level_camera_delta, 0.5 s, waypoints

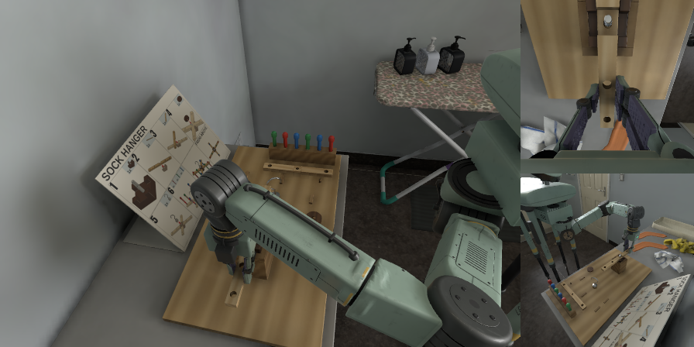R -94 612 349, 0 100 0, 97 0 -23, 23. Base. Camera 757, -6 70 72, 100 9 0

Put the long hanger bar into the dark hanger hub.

R500507500500501500477 B500500500
